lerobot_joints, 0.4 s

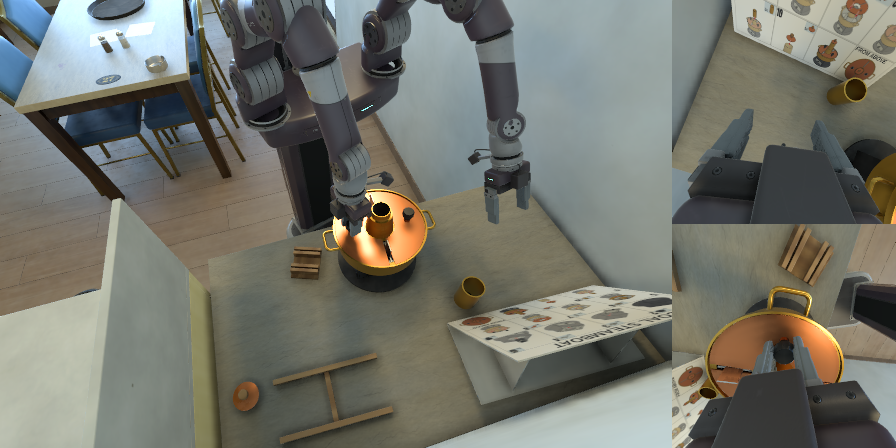R joints -7 19 35 101 0 25 95, 406 -149 191, 0 0 -100, -100 -4 0, 28. L joints 5 27 48 73 58 6 -66, 580 212 178, 50 -4 -87, -9 -100 0, 84. Torso joints 789. Base. Camera 795 -389 877, -50 26 -83, 52 85 -5
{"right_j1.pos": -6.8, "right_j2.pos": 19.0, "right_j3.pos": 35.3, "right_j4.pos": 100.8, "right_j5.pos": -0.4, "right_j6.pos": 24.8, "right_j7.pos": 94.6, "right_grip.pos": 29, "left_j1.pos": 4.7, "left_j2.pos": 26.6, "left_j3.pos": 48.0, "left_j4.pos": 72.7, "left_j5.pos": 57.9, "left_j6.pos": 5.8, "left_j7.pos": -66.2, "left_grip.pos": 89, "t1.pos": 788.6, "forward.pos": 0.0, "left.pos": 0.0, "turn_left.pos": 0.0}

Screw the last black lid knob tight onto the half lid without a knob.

{"right_j1.pos": -6.6, "right_j2.pos": 19.2, "right_j3.pos": 35.3, "right_j4.pos": 100.6, "right_j5.pos": -0.2, "right_j6.pos": 24.9, "right_j7.pos": 105.7, "right_grip.pos": 0, "left_j1.pos": 4.7, "left_j2.pos": 26.6, "left_j3.pos": 47.9, "left_j4.pos": 72.8, "left_j5.pos": 57.9, "left_j6.pos": 5.7, "left_j7.pos": -66.2, "left_grip.pos": 89, "t1.pos": 788.5, "forward.pos": 0.1, "left.pos": 0.1, "turn_left.pos": 0.0}
